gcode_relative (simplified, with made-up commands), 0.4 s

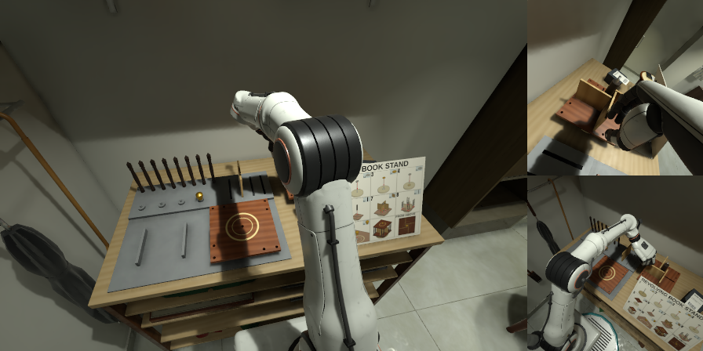R 689 -74 1019, 9 -3 -99, -3 -100 3, 22, tips 21 45 177, 34 88 178, 9 89 178, -14 57 94, -30 55 84. Base. Camera 24 140 1568, 72 -14 -67, -19 -98 0

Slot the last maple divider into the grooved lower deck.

G91 G1 X20.1 Y85.4 Z-19.8 A0.3 B-2.9 C1.0 S21.8
